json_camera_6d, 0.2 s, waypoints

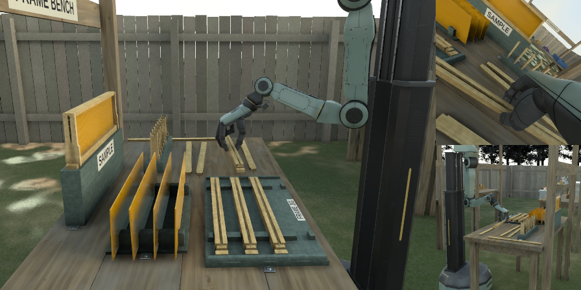R 51 4 1476, -2 97 26, -100 0 -8, 22, tips 19 34 149, 31 75 151, 9 76 149, -14 52 68. Base. Camera 440, 0 -97 -26
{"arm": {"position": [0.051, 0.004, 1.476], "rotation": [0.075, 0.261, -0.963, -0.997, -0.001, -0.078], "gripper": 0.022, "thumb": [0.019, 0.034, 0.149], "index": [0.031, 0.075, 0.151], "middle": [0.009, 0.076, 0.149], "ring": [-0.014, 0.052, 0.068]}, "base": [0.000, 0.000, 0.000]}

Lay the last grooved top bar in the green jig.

{"arm": {"position": [0.043, 0.015, 1.426], "rotation": [0.076, 0.255, -0.964, -0.997, -0.009, -0.081], "gripper": 0.007, "thumb": [0.021, 0.052, 0.144], "index": [0.030, 0.065, 0.148], "middle": [0.008, 0.070, 0.147], "ring": [-0.014, 0.052, 0.068]}, "base": [0.000, 0.000, 0.000]}
